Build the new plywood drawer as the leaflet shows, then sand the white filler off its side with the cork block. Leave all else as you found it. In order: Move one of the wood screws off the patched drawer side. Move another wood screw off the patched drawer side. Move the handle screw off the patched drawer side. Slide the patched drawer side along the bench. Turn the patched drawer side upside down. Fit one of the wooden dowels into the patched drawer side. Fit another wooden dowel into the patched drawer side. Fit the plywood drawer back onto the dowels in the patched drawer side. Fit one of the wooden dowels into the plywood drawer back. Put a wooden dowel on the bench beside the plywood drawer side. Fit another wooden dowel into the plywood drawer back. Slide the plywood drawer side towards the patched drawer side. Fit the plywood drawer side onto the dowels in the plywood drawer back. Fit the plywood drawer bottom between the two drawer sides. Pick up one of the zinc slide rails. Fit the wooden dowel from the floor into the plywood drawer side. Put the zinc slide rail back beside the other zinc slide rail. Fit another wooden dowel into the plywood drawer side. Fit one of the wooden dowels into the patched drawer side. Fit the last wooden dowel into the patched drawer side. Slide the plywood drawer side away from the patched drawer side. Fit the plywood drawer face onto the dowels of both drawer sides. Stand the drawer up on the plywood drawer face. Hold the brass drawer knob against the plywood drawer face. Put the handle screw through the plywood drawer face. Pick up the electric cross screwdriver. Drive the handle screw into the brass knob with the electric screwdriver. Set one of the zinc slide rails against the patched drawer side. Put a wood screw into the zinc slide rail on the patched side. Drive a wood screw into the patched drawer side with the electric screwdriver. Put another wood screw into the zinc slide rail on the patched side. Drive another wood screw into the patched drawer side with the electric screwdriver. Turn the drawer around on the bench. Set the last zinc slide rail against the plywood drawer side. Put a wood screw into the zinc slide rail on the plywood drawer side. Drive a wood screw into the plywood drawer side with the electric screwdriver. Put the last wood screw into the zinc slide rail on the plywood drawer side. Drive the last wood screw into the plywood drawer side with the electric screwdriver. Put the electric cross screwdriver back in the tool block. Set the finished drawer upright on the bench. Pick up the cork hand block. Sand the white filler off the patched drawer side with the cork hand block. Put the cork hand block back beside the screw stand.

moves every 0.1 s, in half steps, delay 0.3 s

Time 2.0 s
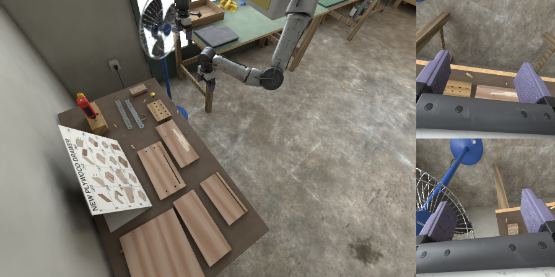C558 R469672553500600500557500418094e479632634 L505690459500600500557500418094e581650431

hold
R500498500 L500498500
R500490500e500490500 L500490500e500490500
R500478500e500478500 L500478500e500478500
R500470500e500468500 L500470500e500468500
R500462500e500462500 L500462500e500462500
R500454500e499458498 L500454500e499458498
R499448498e497456500 L499448498e499456498
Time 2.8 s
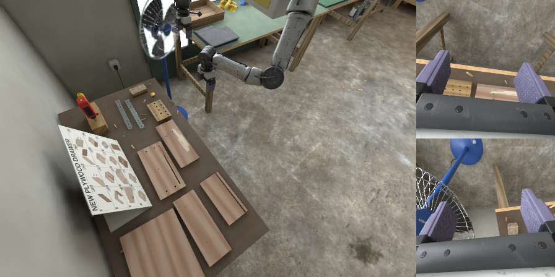C558 R469669554500600500557500418094e479630634 L505688459500600500557500418094e581647431

R500450500e497456500 L500450500e499456498
R500456500e500458500 L500456500e500458500
R500460500e500460500 L500460500e500460500
R500462500e500460500 L500462500e500460500
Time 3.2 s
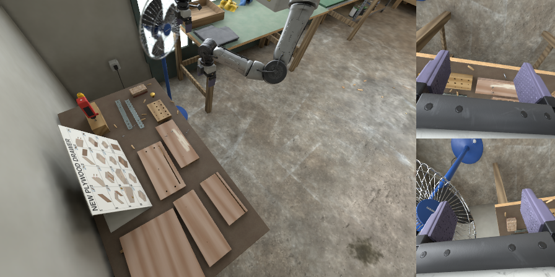C558 R469660553500600500557500418094e479621634 L505678459500600500557500418094e581639430

R500460500e500460500 L500460500e500460500
R500462500e501460502 L500462500e501460502
R500458500e500458500 L500458500e500458500
R500460500e500458500 L500460500e500458500
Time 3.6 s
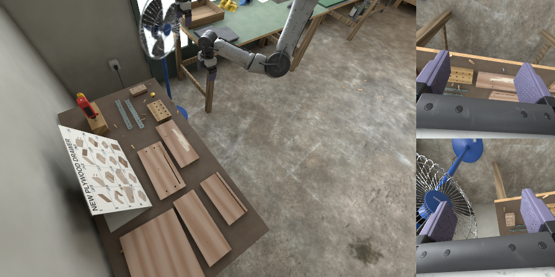C558 R469651553500600500557500418094e479612634 L505670459500600500557500418094e581630430

R500458500e500458500 L500458500e500458500
R500460500e501458502 L500460500e501460502
R500458500e500458500 L500458500e500458500
R500458500e500458500 L500458500e500458500
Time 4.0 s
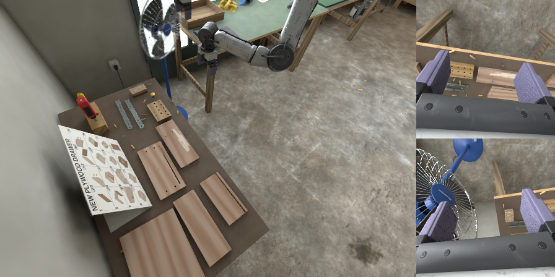C558 R469641553500600500557500418094e479603634 L505660459500600500557500418094e581621430

R500458500e500458500 L500458500e500458500
R500460500e500458500 L500460500e500458500
R500458500e500458500 L500458500e500458500
R500458500e500458500 L500458500e500458500
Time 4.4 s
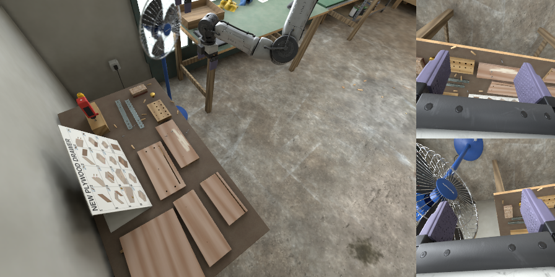C558 R469632553500600500557500418094e479594634 L505651459500600500557500418094e581612430

R500458500e500458500 L500458500e500458500
R500458500e500458500 L500458500e500458500
R500460500e501458502 L500460500e500458500
R500466500e503460500 L500466500e501460502
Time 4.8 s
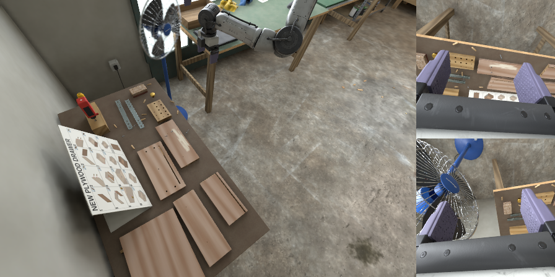C558 R469623553500600500557500418094e479585634 L505642459500600500557500418094e581603430

R500474500e506466501 L500474500e502464503
R500484500e503480500 L500484500e501478502
hold
hold
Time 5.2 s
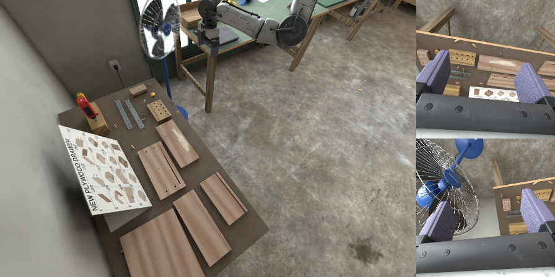C558 R469615553500600500557500418094e479576634 L505634459500600500557500418094e581594430

hold
R500498500
hold
B501500502
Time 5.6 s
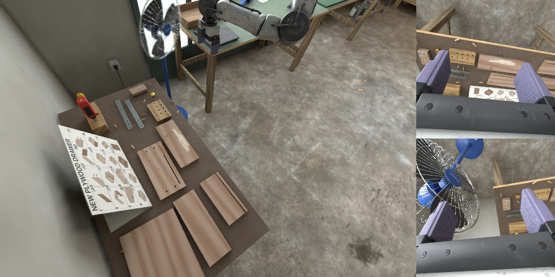C558 R469613553500600500557500418094e479573634 L505632459500600500557500418094e581591431

B506500510
B515500523
B525500538
B534499550
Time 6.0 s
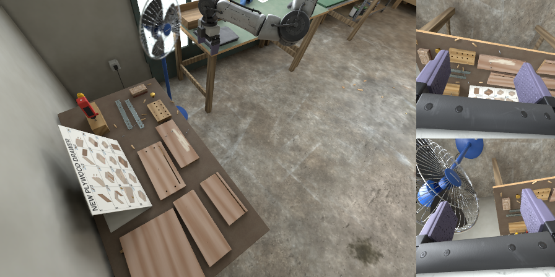C558 R469613553500600500557500418094e479573634 L505632459500600500557500418094e581591431

B541497561
B546495568
B549493573
L500500500 B549490574
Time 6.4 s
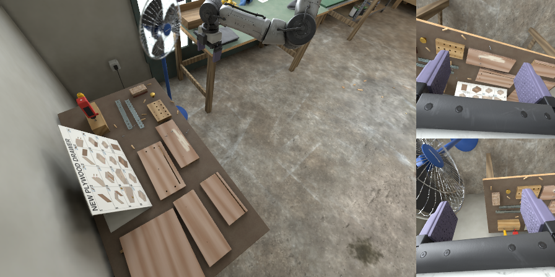C558 R459613533500600500567500425094e462573618 L506632444500600500567500425094e585591426

B546488571
B542487566
B536486558
B528487548
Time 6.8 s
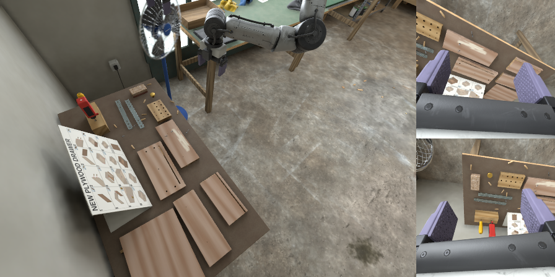C558 R444613496500600500581500442094e430573581 L510632420500600500581500442094e591591419

B520490535
B511494520
B506497507
B512493500
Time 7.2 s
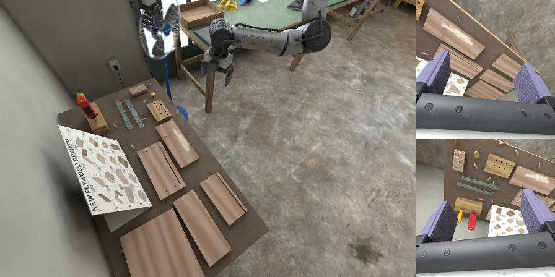C558 R437613470500600500590500456094e408573549 L514632405500600500590500455094e595591418

B524486499
B534480499
B534480500
B521488500
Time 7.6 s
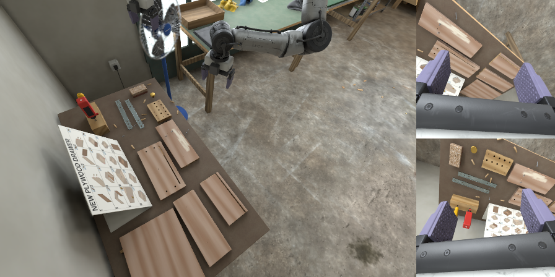C558 R436614466500600500591500458094e403573541 L514632403500600500591500458094e594591417

hold
hold
hold
hold
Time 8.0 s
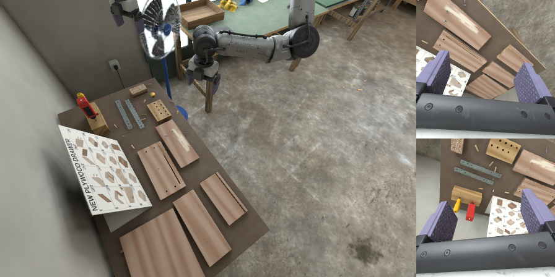C558 R422613457500600499590500457094e391573533 L500632394500600500590500457094e582591408

hold
R506522498502512493500 L506506481503506500500
R512548493505526486500 L512512459504512499500
R523576488509540478500 L523518433507518500500
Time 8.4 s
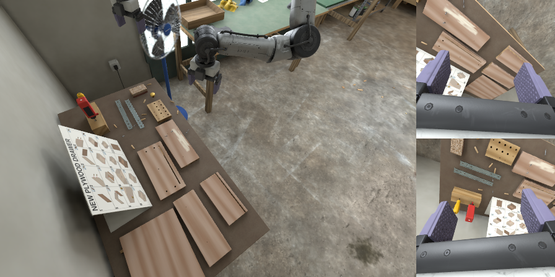C558 R423613458500600500591500457094e392573533 L502632395500600500590500457094e582591408

R526594488511552475500 L527524418510524500500
R529604486511556472500 L531526408510528500500
R528604484511552475500 L530526409510528500500
R527604485505534484500 L530526409512528499500
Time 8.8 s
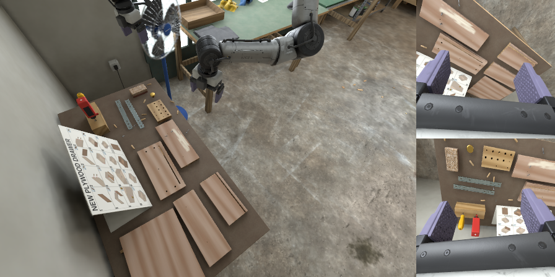C558 R427625456512599503578493438094e396579533 L505635384500600505585502448094e583589406

R524600485502514493500 L528524410512528499500
R519584489 L530524409510528500500
R513558491 L529524411508526501500
R505530496 L522520429508520501500
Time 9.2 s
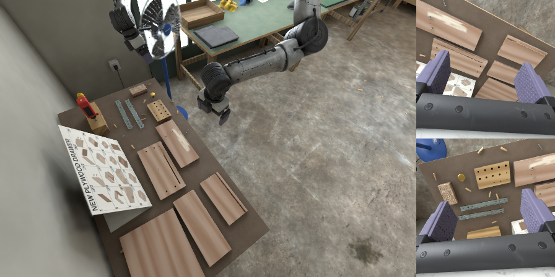C558 R433648453529596503554487417094e407591532 L511641364503599513573507432094e581583400

L515514449506516501500
L507508472
hold
L502500499499500498500
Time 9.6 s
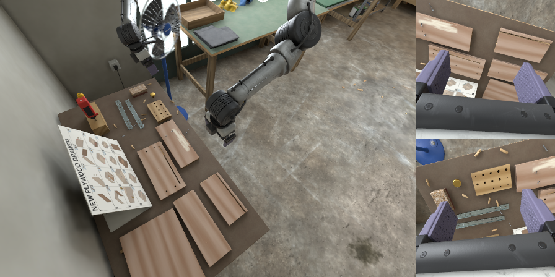C558 R435658452529596504553487416094e412596529 L517645349504598519561513422094e571577395

R500500500
hold
R500496500
R500478497
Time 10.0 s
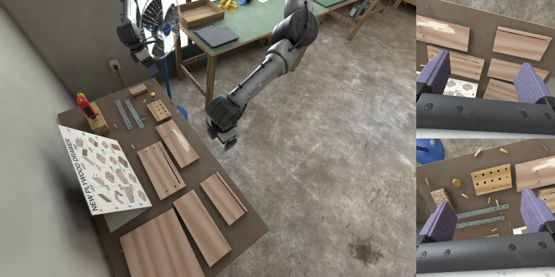C558 R435658452529596504554487417094e412596529 L518646345505598520558513420094e567575394

R501452494
R500424490
R502402489
R502392486
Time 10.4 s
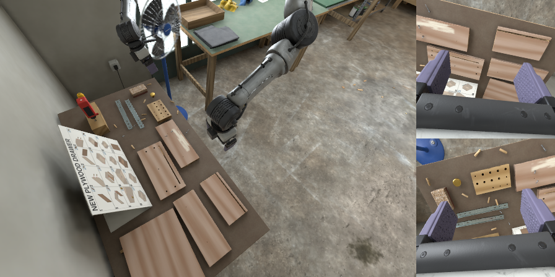C558 R435655451529596504554487417094e412595529 L518646345505598520558513420094e567575394

R503390488
R505390486
R503390488
R502392486e456456463
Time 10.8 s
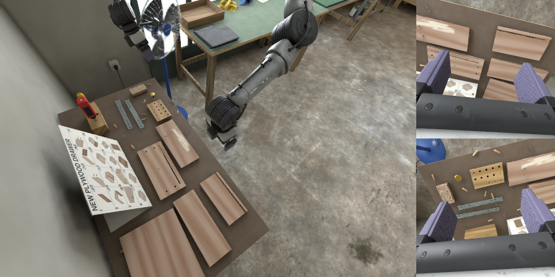C558 R435634449528596503553487416094e407591528 L518646345505598520558513420094e567575394

R502390486e436430457
R501390487e432418455 L498500501
R502390489e441418454
R503390488e451422454
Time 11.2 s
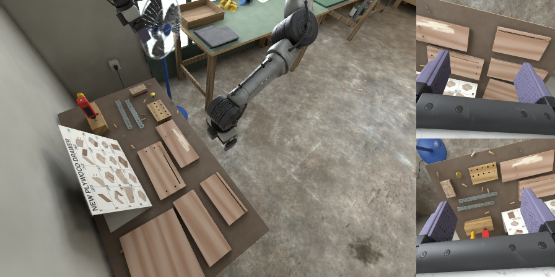C558 R436611446528596503553487416094e400585522 L518646345506598520558513420094e567575394

R502394486e458418456
R502414489e470430465
R500436493e482456476
R502468496e493482488
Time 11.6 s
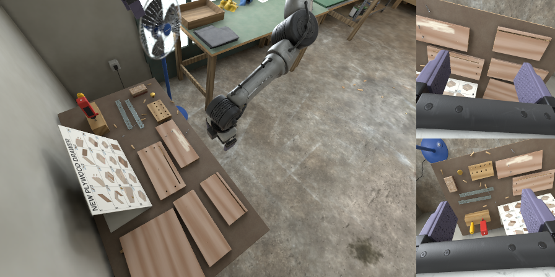C558 R437587443528596503554487417094e388568512 L518646346505598520558513420094e568576394

R502490499e500494493
R500500500
hold
hold
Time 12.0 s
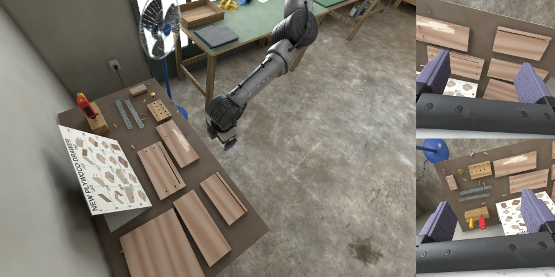C558 R437576442529596504553487416094e383558507 L518646346505598520558513420094e567575394

R500504500 L500504500
R500514500e500514500 L500514500e499510498
R500524500e500526497 L500524500e500524497
R500532500e500536497 L500532500e502534499
R500538500e500540500 L500538500e500538500
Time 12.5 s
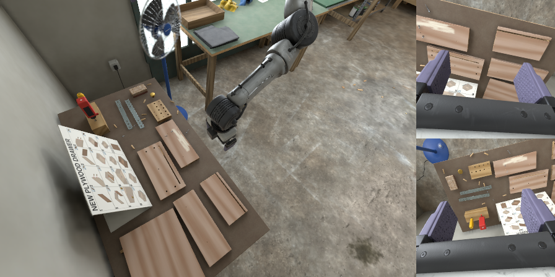C558 R437576442529596504553487417094e383558507 L518646346505598520558513420094e567576394

R500548500e501542502 L500548500e496542501
R500554500e501544502 L500554500e492544503
R500548500e501544502 L500548500e496544501
R500540500e500542500 L498540501e500542500
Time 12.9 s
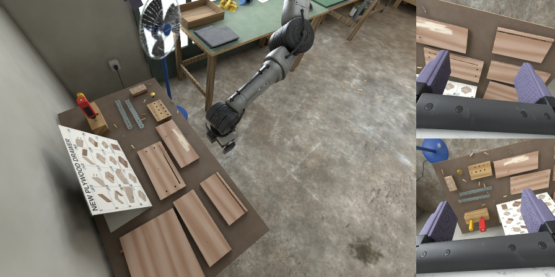C558 R437583442529596504553487416094e383565507 L518653345505598520558513420094e567582394

R500538500e500540500 L500538500e502540499
R500542500e500540500 L500542500e500542500
R500544500e500542500 L500544500e498542501
R500540500e500542500 L500542500e500542500
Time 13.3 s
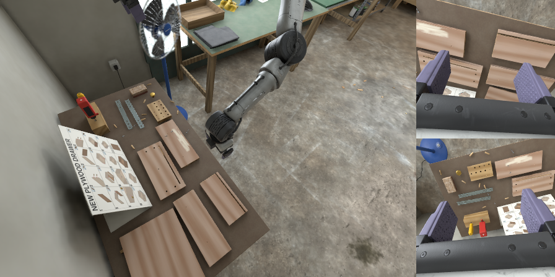C558 R437594442529596504553487416094e383574507 L518664346505598520558513420094e566591394

R500542500e500542500 L500542500e500542500
R500540500e500542500 L500540500e502542499
R500542500e500542500 L500542500e500542500
R500540500e500542500 L500540500e502542499
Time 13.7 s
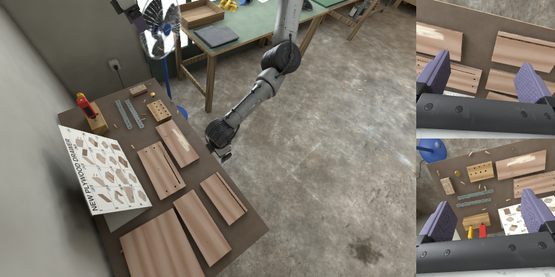C558 R437603442529596504553487416094e383583507 L518673346505598520558513420094e566600394

R500542500e500542500 L500540500e500542500
R500540500e500540500 L500540500e500540500
R500540500e500540500 L500542500e498540501
R500538500e499540498 L500538500e500540500
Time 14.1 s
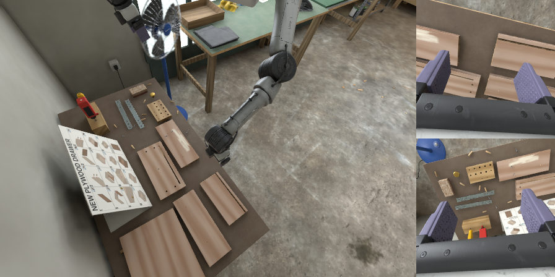C558 R437612442529596504553487416094e383592507 L518682346505598520558513420094e566609394

R500538500e499540498 L500538500e502540499
R500542500e500542500 L500542500e500542500
R500542500e500542500 L500540500e500542500
R500540500e500540500 L500538500e502540499
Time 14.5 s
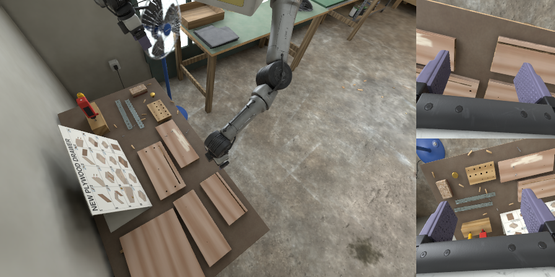C558 R437620442529596504553487416094e383601507 L518690346505598520558513420094e566618394

R500540500e500540500 L502542499e500540500
R500540500e500540500 L500540500e500540500
R500538500e499538498 L498538501e500540500
R500532500e498538497 L500532500e505538496
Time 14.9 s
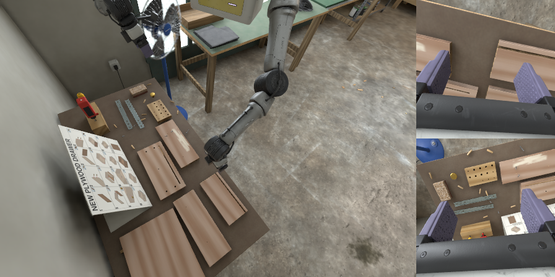C558 R437629442529596504553487417094e383610507 L518699346506598520558513420094e566627394

R500524500e499532496 L500524500e508534497
R500514500e500520497 L500514500e504520499
Le500508500
hold
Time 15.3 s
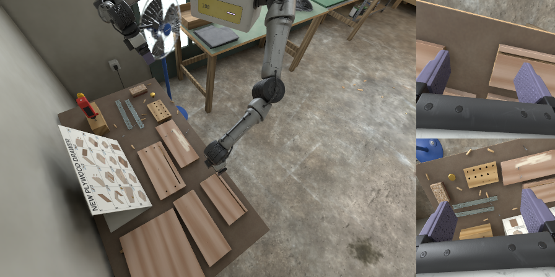C558 R437637442529596504553487416094e383618507 L518707346506598520558513420094e567635394

hold
hold
R505520489500500500460
R508540474500500500460
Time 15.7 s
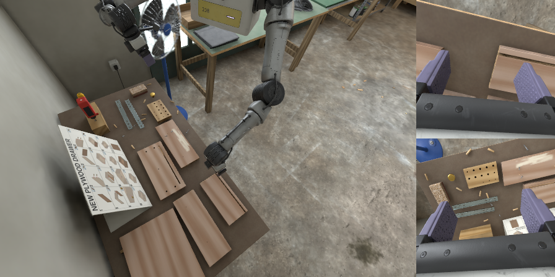C558 R437639442529596503553487416094e383621507 L518709346505598520558513420094e567638394

R514564458500500500460
R515578449498500501460 L502500499
R517586445498500501460
R517588445500500500460
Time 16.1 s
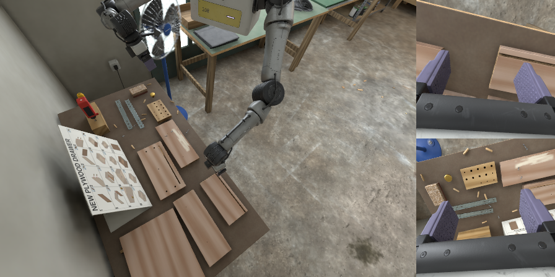C558 R438643440529596504554487417091e385623505 L518709346505598520558513420094e567638394

R516588444501506504466
R515588442500512507500
R515588442498516511500
R516588444501522514500
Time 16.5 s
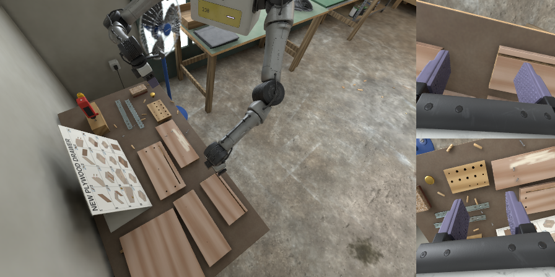C558 R441663427529596504553488416050e391632498 L518709346506598520558513420094e567638394

R515588442500524517500
R515588442500524517500
R513588443500526517500
R513588443500526517500
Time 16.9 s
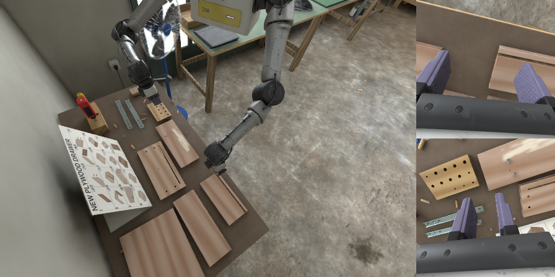C558 R445682415521598502543493410030e400640489 L518709346505598520558513420094e567638394

R513588443500524517500e558518447
R514584445502524516500
R511568455501520514500
R508548467500514510500
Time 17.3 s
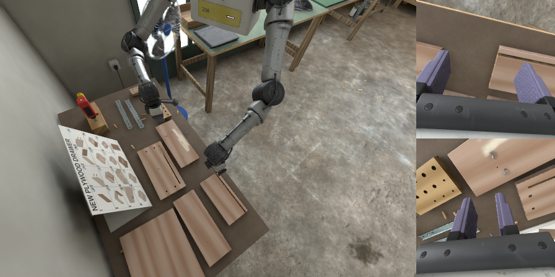C558 R448701403509600500526498404030e412647480 L518709346506598520558513420094e567638394

R503526483499508506500
hold
hold
hold
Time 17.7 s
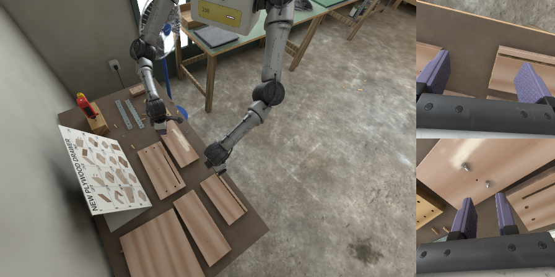C558 R450714394500600501514501401030e424649470 L518709346506598520558513420094e567638394

R499518498497508500500
R498536497497516500500
R500542500500516500500
R502536499500512500500
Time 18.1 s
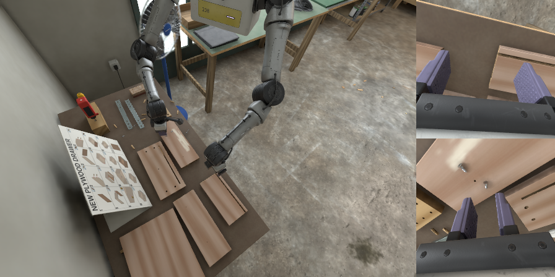C558 R450714394500600500513500401030e425649469 L518709346505598520558513420094e567638394

R499530498
R500522500
R500512500
hold
